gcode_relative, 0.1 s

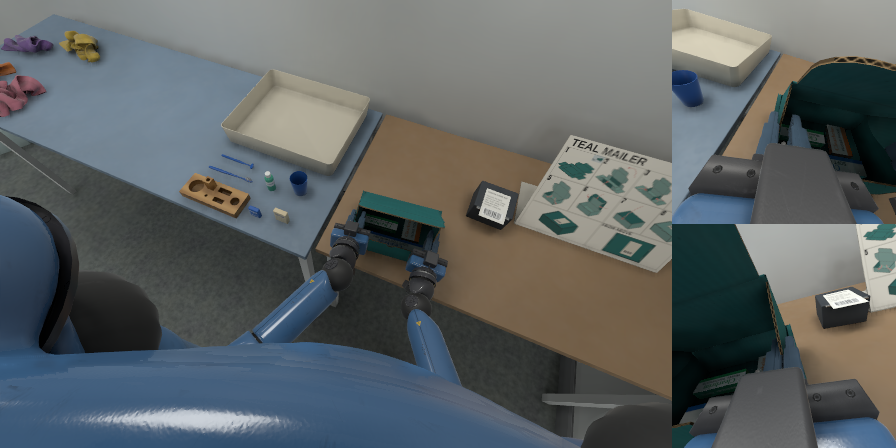R 532 -173 902, 98 -15 -9, -16 -99 -7, 6. L 533 48 935, 94 -7 -34, -6 -100 3, 18. Base. Camera 95 15 1671, 48 11 -87, 22 -98 0

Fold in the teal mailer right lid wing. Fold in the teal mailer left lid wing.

T1 G91 G1 X0.0 Y0.0 Z0.0 A0.0 B0.0 C0.0 S0.0
T2 G91 G1 X-10.1 Y0.2 Z3.3 A0.0 B0.0 C0.0 S18.1
